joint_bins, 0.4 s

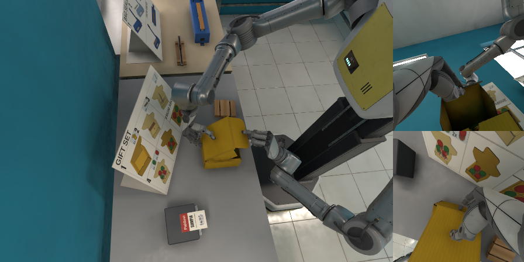R joints 56 21 -59 77 79 -81 79, 584 43 902, -71 44 -54, 58 -6 -81, 40, tips 12 13 133, 16 91 135, 7 47 77, -11 44 69. L joints 10 36 -68 93 -121 -69 146, 438 50 959, 90 -43 -7, -9 0 -100, 0, tips 17 -39 134, 19 -53 135, 7 -48 68, -11 -46 60. Torso joints 833. Base. Camera 708 416 1734, -10 -45 -89, -99 12 5

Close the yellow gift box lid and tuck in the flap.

126 130 127 135 123 131 131 101 128 127 128 129 129 128 128 128 130 128 127 129 129 125 126 116 123 122 136 0 125 154 139 125 106 140 128 128 128 128 128 128 128 128 128 128
